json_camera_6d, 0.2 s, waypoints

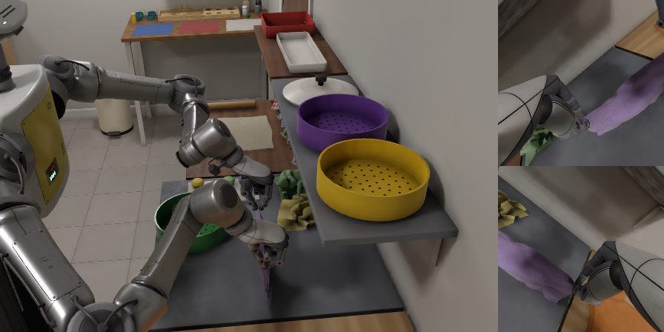R 45 224 1103, 3 84 54, 99 -9 9, 0, tips 17 43 133, 18 58 134, 7 48 67, -12 47 60. L 25 106 1292, 3 84 53, -100 2 2, 0, tips 17 -43 133, 18 -58 134, 7 -48 68, -11 -46 60. Base. Camera 919, -3 -84 -54
{"right": {"position": [0.045, 0.224, 1.103], "rotation": [-0.125, -0.529, 0.839, 0.992, -0.095, 0.088], "gripper": 0.000, "thumb": [0.017, 0.043, 0.133], "index": [0.018, 0.058, 0.134], "middle": [0.007, 0.048, 0.067], "ring": [-0.012, 0.047, 0.060]}, "left": {"position": [0.025, 0.106, 1.292], "rotation": [-0.001, 0.535, -0.845, -1.000, 0.022, 0.015], "gripper": 0.000, "thumb": [0.017, -0.043, 0.133], "index": [0.018, -0.058, 0.134], "middle": [0.007, -0.048, 0.068], "ring": [-0.011, -0.046, 0.060]}, "base": [0.000, 0.000, 0.000]}

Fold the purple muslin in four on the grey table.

{"right": {"position": [0.006, 0.204, 1.086], "rotation": [-0.167, -0.526, 0.834, 0.986, -0.113, 0.127], "gripper": 0.000, "thumb": [0.018, 0.053, 0.129], "index": [0.020, 0.047, 0.130], "middle": [0.007, 0.048, 0.068], "ring": [-0.012, 0.047, 0.060]}, "left": {"position": [-0.014, 0.087, 1.276], "rotation": [-0.001, 0.537, -0.844, -1.000, 0.019, 0.014], "gripper": 0.001, "thumb": [0.018, -0.055, 0.129], "index": [0.020, -0.048, 0.130], "middle": [0.007, -0.048, 0.068], "ring": [-0.011, -0.045, 0.061]}, "base": [0.001, 0.000, 0.000]}
